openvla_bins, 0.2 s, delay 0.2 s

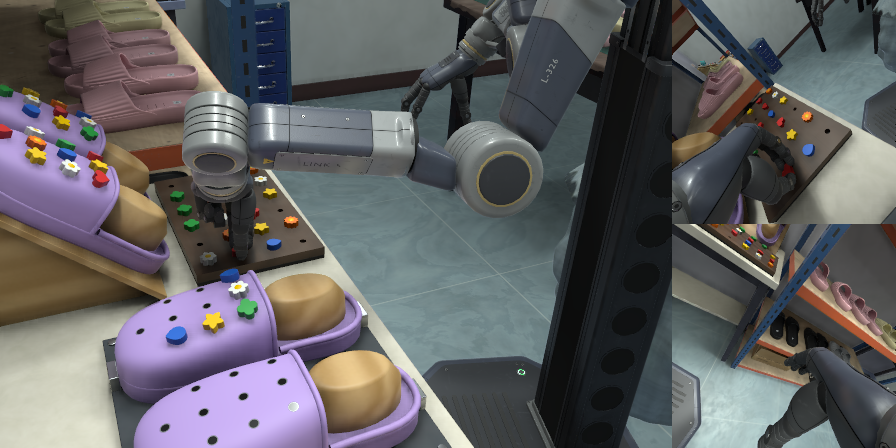R 196 -195 1333, -1 86 51, -100 4 -9, 96, tips 15 -12 123, 21 106 124, 4 106 125, -13 107 122, -28 104 102. L -125 27 913, -1 86 51, 14 51 -85, 9, tips 15 -34 124, 24 -57 125, 6 -59 125, -10 -40 63, -21 -39 57. Base. Camera 523, 1 -86 -51

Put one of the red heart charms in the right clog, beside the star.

128 128 128 128 128 128 255 128 128 128 128 128 128 128 128 128 128 128 128 128 128 128 128 125 127 128 128 128 0 128 128 128 128 128 128 128 128 128 128 128 127 128 128 127 128 128 128
